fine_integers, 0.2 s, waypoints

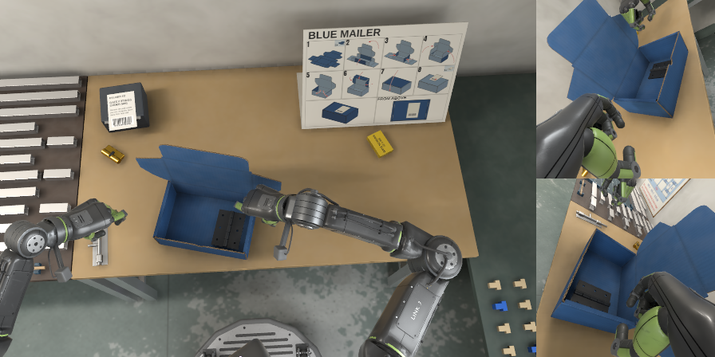R 441 -31 135, 7 6 -100, 46 89 8, 15, tips 17 26 107, 17 68 108, 6 43 74, -10 40 66, -21 39 60. L 432 324 133, 12 -10 -99, -51 84 -15, 16, tips 17 -25 107, 17 -69 108, 6 -44 74, -10 -41 66, -22 -39 60. Base. Camera 108 -43 1290, 35 -2 -94, -5 -100 0
44098,-3066,13536,7282,30018,1118,1464,1739,2608,10659,1710,6796,10776,639,4347,7437,-1015,4013,6606,-2110,3904,5955,43243,32360,13344,-8287,29344,-2038,1626,1699,-2493,10673,1712,-6862,10764,641,-4376,7419,-1028,-4061,6628,-2164,-3867,5984,0,0,0

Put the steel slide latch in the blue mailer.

43682,-8425,14752,9649,28989,1911,1468,1744,2605,10661,1700,6770,10765,639,4348,7448,-1024,4073,6588,-2078,3898,5961,43376,34464,12111,-6124,30132,-1387,1591,1699,-2293,10673,1712,-6562,10764,541,-4376,7419,-1028,-3961,6628,-2064,-3867,5984,-18,22,-1
